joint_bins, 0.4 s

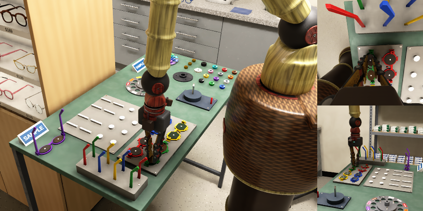R joints -18 44 8 124 0 4 -47, 445 134 32, 0 0 -100, 91 -42 0, 17. Torso joints 414. Base. Camera 378 920 754, 6 -83 -55, -100 -9 3

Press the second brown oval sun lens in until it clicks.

128 132 130 126 128 125 127 32 128 128 128 128
